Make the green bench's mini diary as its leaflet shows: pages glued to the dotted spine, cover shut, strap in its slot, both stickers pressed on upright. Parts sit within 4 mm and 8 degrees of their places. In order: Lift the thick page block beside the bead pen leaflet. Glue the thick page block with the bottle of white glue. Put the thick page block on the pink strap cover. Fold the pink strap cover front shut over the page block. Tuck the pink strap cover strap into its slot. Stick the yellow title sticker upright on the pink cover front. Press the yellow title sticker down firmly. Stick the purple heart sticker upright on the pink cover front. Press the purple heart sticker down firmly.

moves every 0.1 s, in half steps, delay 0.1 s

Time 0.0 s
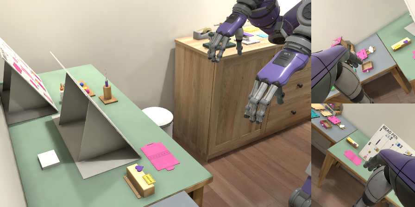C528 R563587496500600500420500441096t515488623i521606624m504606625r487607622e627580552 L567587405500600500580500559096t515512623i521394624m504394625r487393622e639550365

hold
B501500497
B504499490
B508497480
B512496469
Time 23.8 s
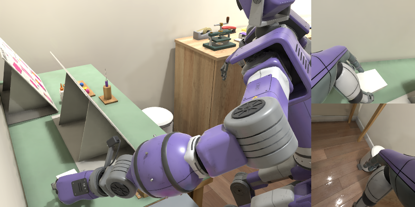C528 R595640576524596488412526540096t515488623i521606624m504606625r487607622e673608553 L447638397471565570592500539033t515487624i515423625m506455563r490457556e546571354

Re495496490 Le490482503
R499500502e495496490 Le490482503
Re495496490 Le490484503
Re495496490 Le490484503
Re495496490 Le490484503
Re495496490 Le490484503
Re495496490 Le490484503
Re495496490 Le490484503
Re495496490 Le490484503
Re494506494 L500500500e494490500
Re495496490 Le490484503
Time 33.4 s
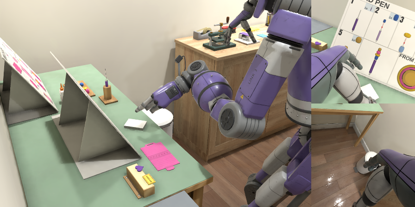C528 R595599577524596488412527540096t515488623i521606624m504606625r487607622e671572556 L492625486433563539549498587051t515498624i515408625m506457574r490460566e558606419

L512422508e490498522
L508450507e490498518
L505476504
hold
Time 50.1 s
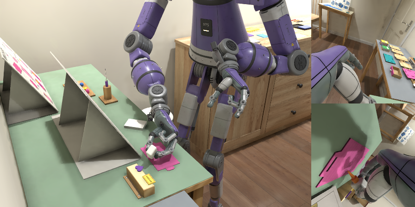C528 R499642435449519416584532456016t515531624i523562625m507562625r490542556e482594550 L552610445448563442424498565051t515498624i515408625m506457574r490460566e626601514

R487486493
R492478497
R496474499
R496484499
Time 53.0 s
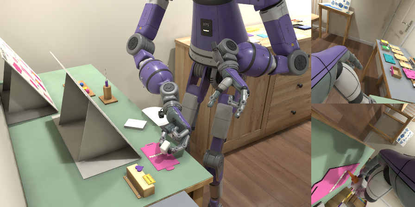C528 R510642441449518416584532456016t515531624i523562625m507562625r490542556e484597554 L552610445448563442424498565051t515498624i515408625m506457574r490460566e626601514

R503476503e477484492
R500484500e485490495
R500496500e496498499
hold
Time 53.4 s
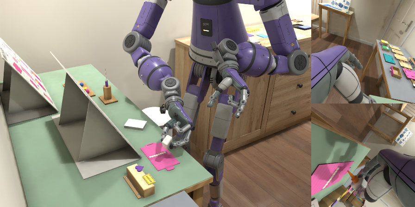C528 R511638442449518416584532456016t515531624i523562625m507562625r490542556e481595553 L552610445448563442424498565051t515498624i515408625m506457574r490460566e626600514

R500498500
R500502500
R499512497
R498522493
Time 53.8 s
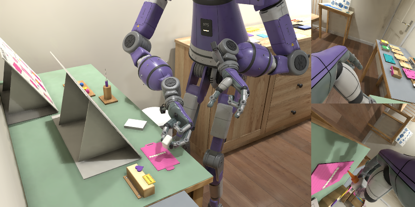C528 R511639442449518416584532456016t515531624i523562625m507562625r490542556e482595553 L552610445448563442424498565051t515498624i515408625m506457574r490460566e626601514

R499522496
R500518500
R500510500
R500500500
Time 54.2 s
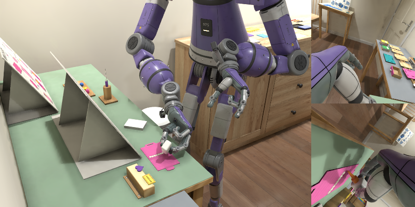C528 R511643441449518416584532456016t515531624i523562625m507562625r490542556e484597553 L552610445448563442424498565051t515498624i515408625m506457574r490460566e626601514

R500490500
R500482500
R500478500
R500480500
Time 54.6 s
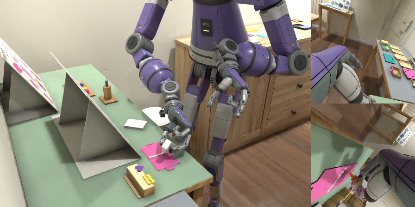C528 R511641441449518416584532456016t515531624i523562625m507562625r490542556e483596553 L552610445448563442424498565051t515498624i515408625m506457574r490460566e626601514

R500488500
hold
hold
R506486502505504491500 L517500487
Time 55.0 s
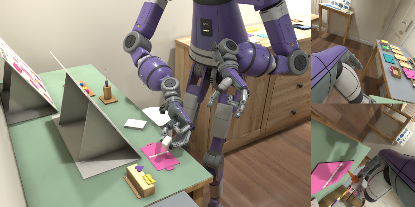C528 R511638441449518416584532456016t515531624i523562625m507562625r490542556e481595553 L552610445448563442424498565051t515498624i515408625m506457574r490460566e626601514

R513468507511508481500 L534500476
R518450510518514468500 L537500473
R521438514524520456500 L534500476
R519432519528522451500 L518500485
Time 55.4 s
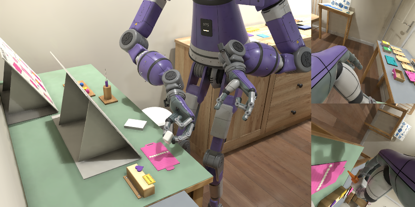C528 R513632443448532421585523453016t515531624i523562625m507562625r490542556e477591551 L558611441448563442425498566051t515498624i515408625m506457574r490460566e632597512

R510426525529524449500 L506500496
R497424533529528447500
R485428537529530447500
R471430541527532446500
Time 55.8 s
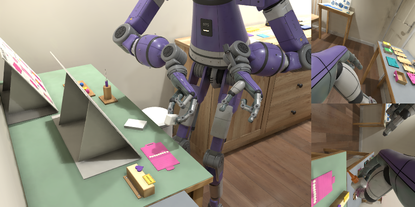C528 R516618449454566441580502440016t515531624i523562625m507562625r490542556e471586548 L561611439448563442424498566051t515498624i515408625m506457574r490460566e634596512

R459434545527534448500
R449438550524536449500e459480532
R441444553524536451500e456482540
R429448556524538451500
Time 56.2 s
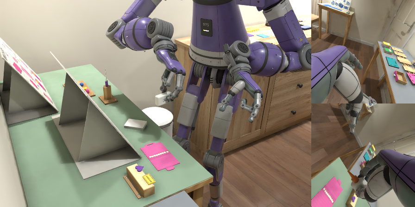C528 R509605460474590465561487422016t515531624i523562625m507562625r490542556e463582553 L561611439448563442424498566051t515498624i515408625m506457574r490460566e634596512

R424454560524540451500
R416458564523542453500
R411464566520542454500t502510498m499495499r500501500
R403468570520544456500
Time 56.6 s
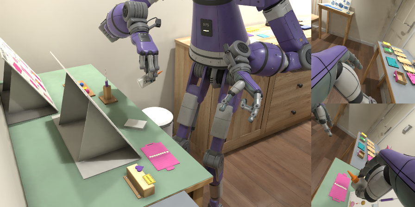C528 R494594475502599485530485406016t515531624i523562625m507562625r490542556e455579566 L561610439448563442425498566051t515498624i515408625m506457574r490460566e634596512

R398474572519546458500
R398482572516544461500
R396488573513544464500
R396494573511544468500
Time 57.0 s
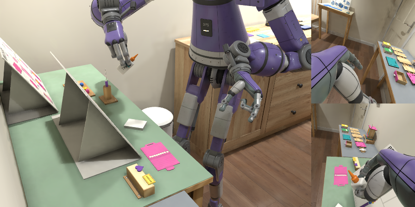C528 R474589491530595492494494400016t516531624i523562625m506561625r490543556e448574586 L561611439448563442425498566051t515498624i515408625m506457574r490460566e634596512

R396502573508542471500
R401510571505540474500
R398516572502542475500
R399524570499540478500
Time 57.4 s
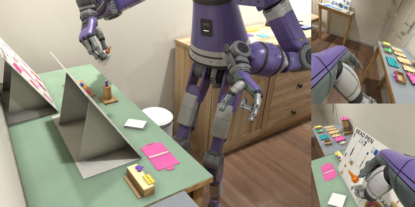C528 R452588507548586484462504408016t516531624i523562625m506561625r490543556e448565609 L561611439448563442425498566051t515498624i515408625m506457574r490460566e634596512

R401532569496538482500t500510497i500495499
R407542565493536483500
R408552563491536484500
R413564561486536485500
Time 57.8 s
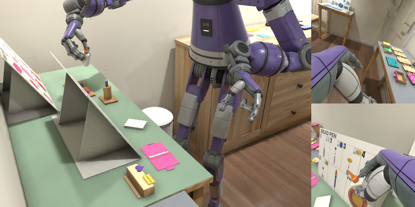C528 R431595521554577466438509422016t516531624i524562625m506562625r490543556e452558624 L561611439448563442425498566051t515498624i515408625m506457574r490460566e634596512

R419574556481534487500
R426588553479532488500
R435596545476530489500
R445602536474526491500
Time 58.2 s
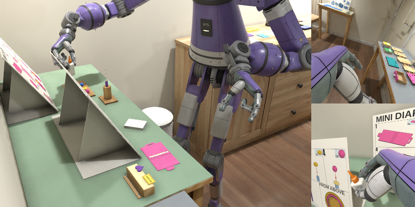C528 R412610533550565443421508440016t516531624i524562626m506562625r490543556e461571627 L561611439448563442425498566051t515498624i515408625m506457574r490460566e634596512

R454608528471524492500
R466600520475520493500
R475582510480514495500
R486560504486508497500
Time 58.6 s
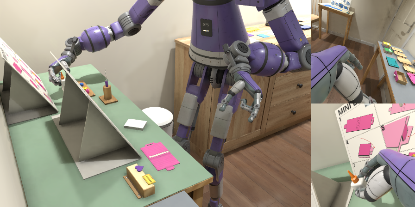C528 R401632540541548422411503454016t516531624i524562626m506562625r490543556e468588613 L561611439448563442424498566051t515498624i515408625m506457574r490460566e634596512

R494542500492504497500
R496526499498502499500
R499518497
R501510498
